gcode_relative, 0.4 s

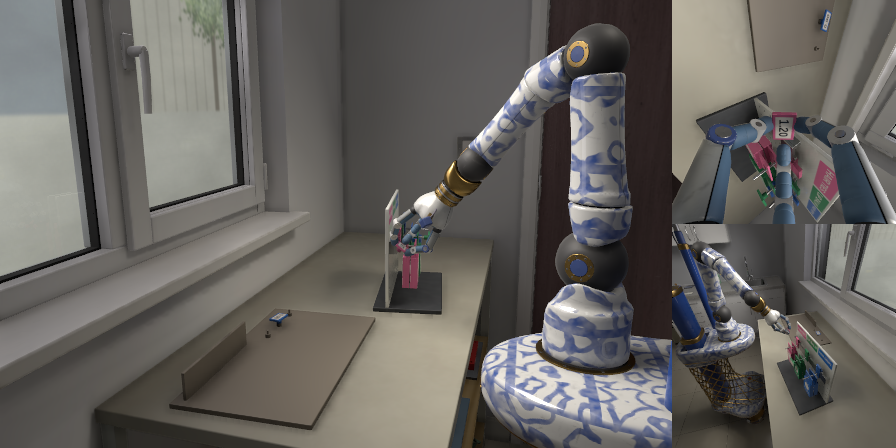R 430 -226 1040, 63 -14 -76, 65 -45 62, 30, tips 0 -21 147, 17 11 147, -24 13 146. Base. Camera 174 983 1351, 32 -92 -21, -95 -33 -2

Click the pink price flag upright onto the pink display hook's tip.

G91 G1 X-51.0 Y-46.0 Z-2.6 A1.2 B-15.9 C-0.2 S15.2
